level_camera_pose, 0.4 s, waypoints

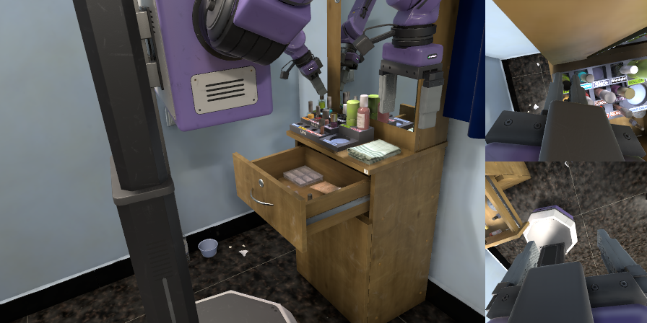R 276 240 677, 0 100 0, 33 0 -95, 94. L 250 374 1374, 47 88 6, 13 0 -99, 14. Base. Camera 1159, -4 41 91, 100 9 0
R569560419500600500533500405094 L562594594547588506513500401014 B500500500

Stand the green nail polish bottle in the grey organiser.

L562596594547588506513500401000
